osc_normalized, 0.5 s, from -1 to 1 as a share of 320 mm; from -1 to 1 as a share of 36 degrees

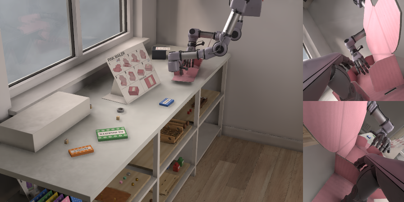R 364 -108 795, -3 1 -100, 0 100 1, 91, tips 16 -7 124, 25 99 126, 5 100 124, -16 100 121, -38 96 106. L 407 92 844, -5 -67 -74, -3 74 -67, 93, tips 15 7 124, 25 -101 125, 5 -101 125, -16 -101 122, -39 -99 105. Base. Camera -43 2796 1793, 22 -89 -41, -97 -24 1

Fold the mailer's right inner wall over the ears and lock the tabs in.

[0.000, 0.000, 0.000, 0.000, 0.000, 0.000, -0.83, 0.000, 0.000, 0.000, 0.000, 0.000, 0.000, 0.000, 0.000, 0.000, 0.000, 0.000, 0.000, 0.000, 0.000, 0.000, -0.061, 0.179, 0.050, 0.134, -0.069, 0.018, -0.93, 0.000, 0.000, 0.000, 0.000, 0.000, 0.000, 0.000, 0.000, 0.000, 0.000, 0.000, 0.000, 0.000, 0.000, 0.000, 0.000, 0.000, 0.000]
